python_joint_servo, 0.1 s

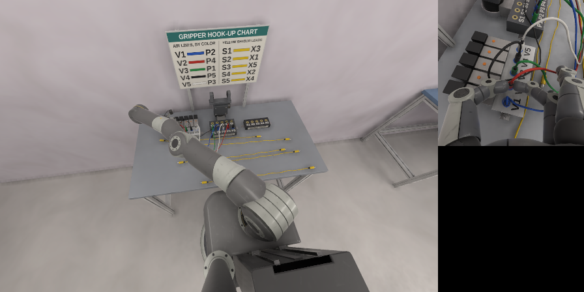R joints -33 99 54 13 133 -123 77, 681 299 914, 10 -66 -75, -98 -20 4, 6, tips 0 -16 157, 30 98 175, 0 13 160, -30 95 176. Torso joints 909. Base. Camera 6 146 1763, 51 -8 -86, -15 -99 0
arm.servo_j([-0.584, 1.728, 0.950, 0.236, 2.318, -2.154, 1.352])
arm.gripper.move(0.006)
arm.move_thumb(0.000, -0.016, 0.157)
arm.move_index(0.030, 0.098, 0.175)
arm.move_middle(0.000, 0.013, 0.160)
arm.move_ring(-0.030, 0.095, 0.176)
torso.move(0.909)
base.move(0.000, 0.000, 0.000)

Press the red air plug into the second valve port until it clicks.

arm.servo_j([-0.596, 1.752, 0.959, 0.202, 2.295, -2.134, 1.330])
arm.gripper.move(0.000)
arm.move_thumb(0.000, 0.000, 0.147)
arm.move_middle(0.000, -0.014, 0.142)
